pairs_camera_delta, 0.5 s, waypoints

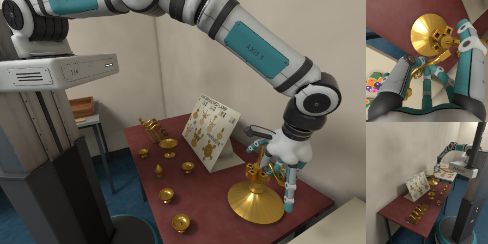R 262 141 501, 1 78 63, 98 -14 15, 6, tips 0 -12 146, 89 -29 145, 6 9 146, -6 9 146, -100 -33 140. Base. Camera 544, -7 -92 -40

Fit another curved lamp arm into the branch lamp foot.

position x=+6 y=+16 z=+5 rotation rx=-0.3 ry=+0.2 rz=-0.5 grip=+3 thumb thumb_x=+0 thumb_y=+25 thumb_z=-18 index index_x=+0 index_y=+0 index_z=+0 middle middle_x=-10 middle_y=-20 middle_z=-15 ring ring_x=+10 ring_y=-22 ring_z=-17 little little_x=+1 little_y=+0 little_z=+0
